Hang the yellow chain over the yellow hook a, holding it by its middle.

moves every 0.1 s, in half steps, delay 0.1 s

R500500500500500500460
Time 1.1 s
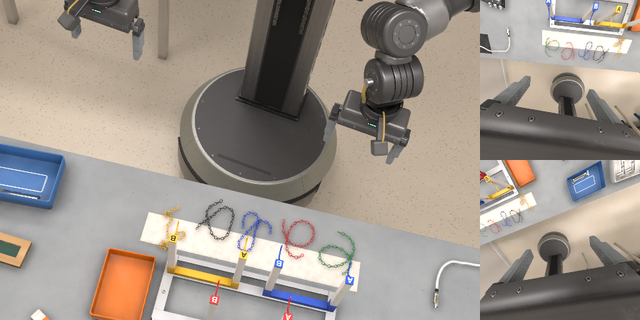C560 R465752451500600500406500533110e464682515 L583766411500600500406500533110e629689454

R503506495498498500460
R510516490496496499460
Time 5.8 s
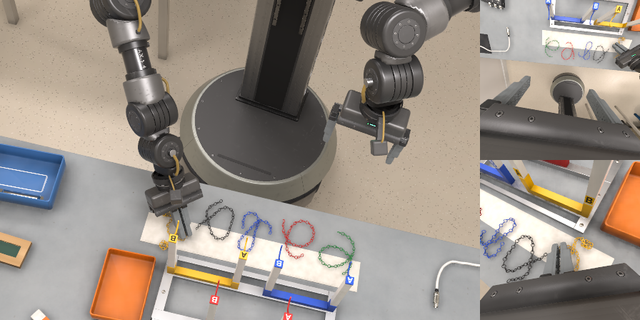C560 R507849401528579446414496450004e467759488 L583766411500600500406500533110e629689454

R507386496489474527500
R507382496488474529500
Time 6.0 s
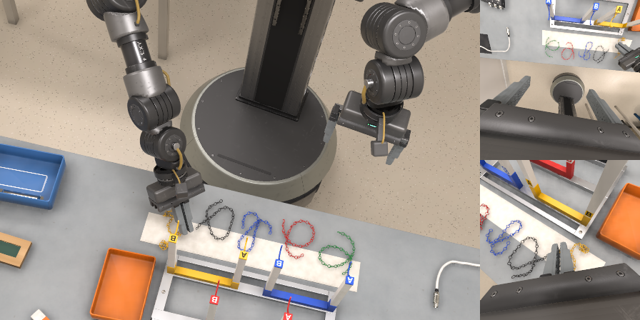C560 R508840401526579445419487443004e466750487 L583766411500600500406500533110e629689454

R509378494486472531500
R513382495486472531500
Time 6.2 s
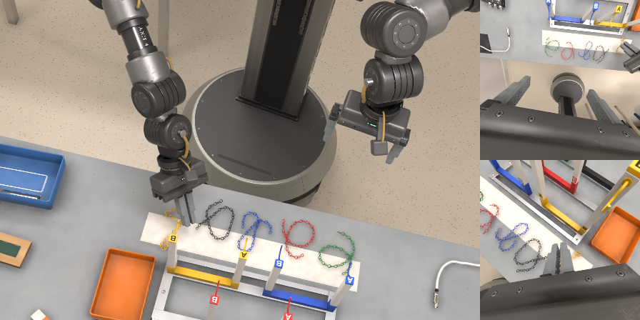C560 R509828400523579443426477437004e465740487 L583766411500600500406500533110e629689454

R533390489487468535500
R556406483485466538500e551430492
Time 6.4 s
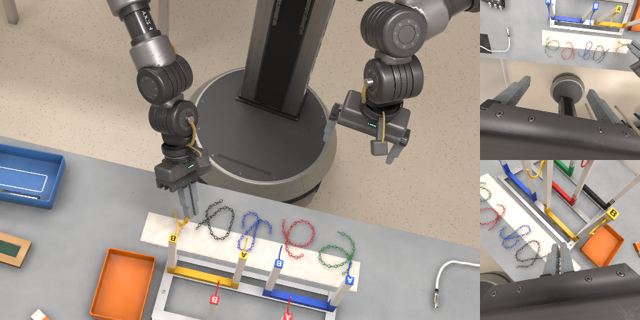C560 R509819400521579442433468433004e466735488 L583766411500600500406500533110e629689454

R585438475483464538500
R602468467483466538500
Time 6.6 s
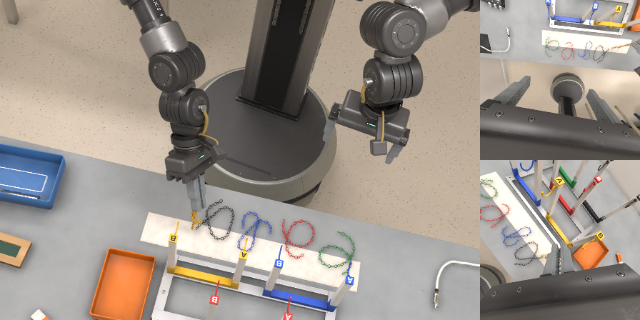C560 R514810399518578441446458428004e471728487 L582766412500600500406500533110e629689454

R607492466485468536500
R602498467484472532500e598520478
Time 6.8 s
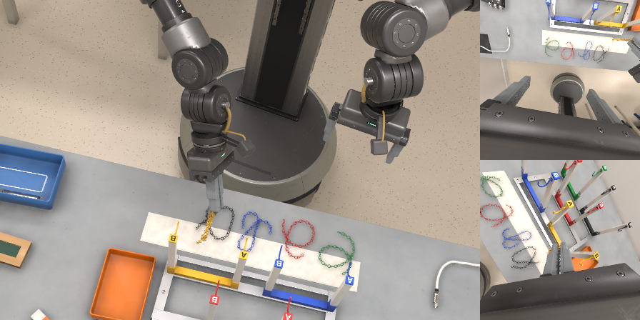C560 R526806395514577438464445424004e485726483 L583766411500600500406500533110e629688454

R579500478488478523500e567528487
R553502487493486514500e541528492
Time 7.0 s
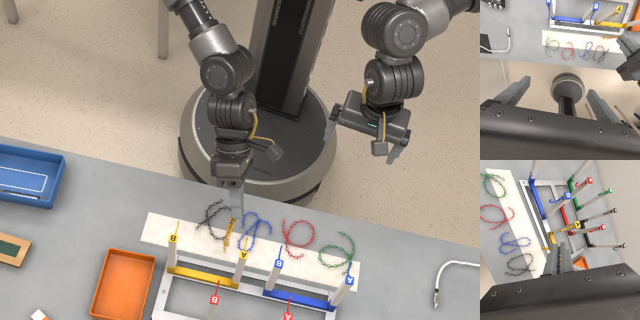C560 R534806392513576436475440424004e490727482 L583766411500600500406500533110e629688454

R523498493495494507500e520516496
hold
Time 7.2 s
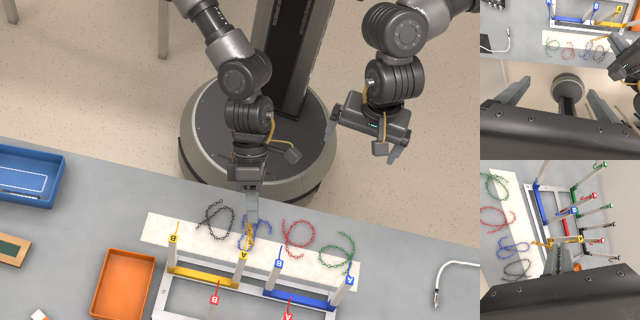C560 R540806391512575434482437425004e495730481 L583766411500600500406500533110e629689454

hold
hold
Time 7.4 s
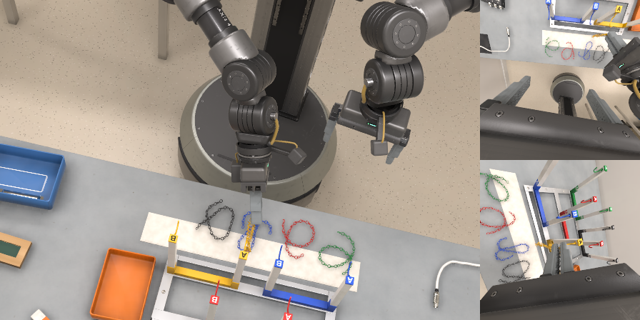C560 R541806390512574434484436425004e496731481 L583766411500600500406500533110e629689454

hold
hold
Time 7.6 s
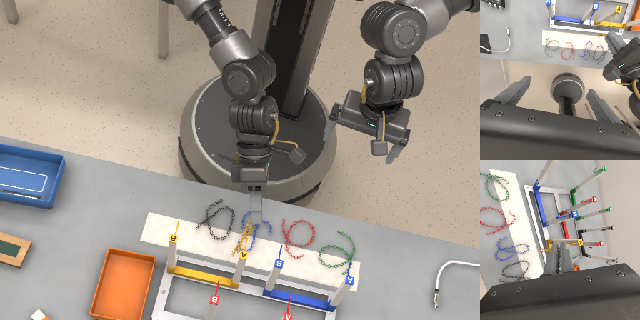C560 R541806390512574434484436425004e496731481 L583766411500600500406500533110e629689454

hold
hold
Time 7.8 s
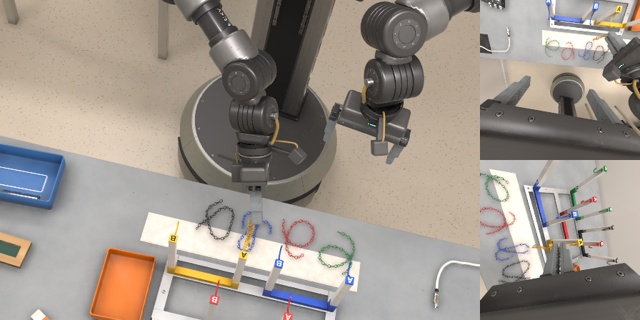C560 R541806390512574434484436425004e496731481 L583766411500600500406500533110e629689454

hold
R500500500
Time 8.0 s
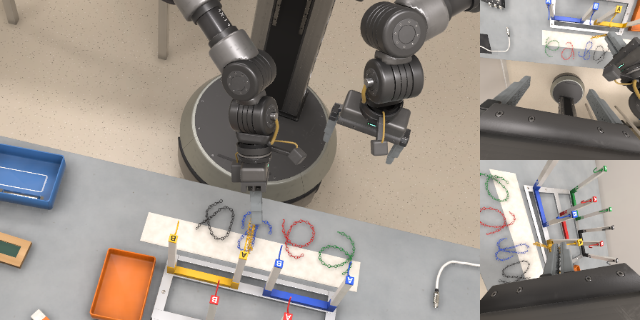C560 R541806390512574434484436425004e496731481 L583766411500600500406500533110e629689454

hold
hold
